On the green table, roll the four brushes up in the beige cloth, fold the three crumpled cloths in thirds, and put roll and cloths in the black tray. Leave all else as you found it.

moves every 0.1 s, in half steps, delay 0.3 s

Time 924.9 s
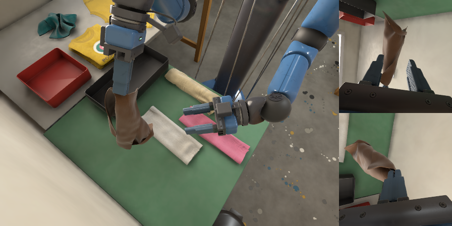C563 R473588311479581446488443419002e507594398 L510623312404526494506500400049e612610381

hold
hold
hold
hold
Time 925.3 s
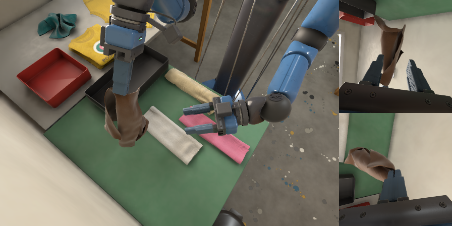C563 R473588311479581446488443419002e507594398 L510623312404526494506500400049e612610381

hold
hold
hold
hold
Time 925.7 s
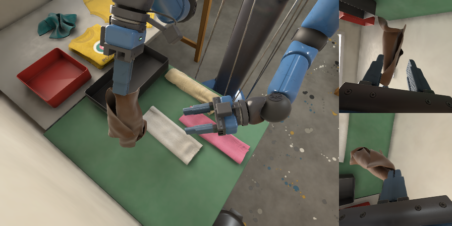C563 R473588311479581446488443419002e507594398 L510623312404526494506500400049e612610381

hold
hold
hold
hold
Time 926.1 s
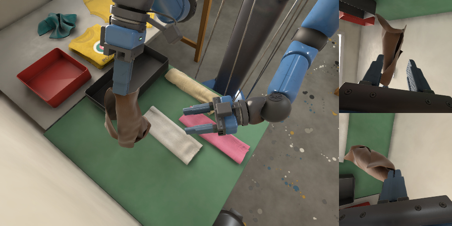C563 R473588311479581446488443419002e507594398 L510623312404526494506500400049e612610381

hold
hold
hold
hold
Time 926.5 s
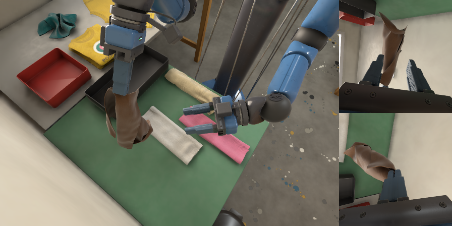C563 R473588311479581446488443419002e507594398 L510623312404526494506500400049e612610381

hold
hold
hold
hold
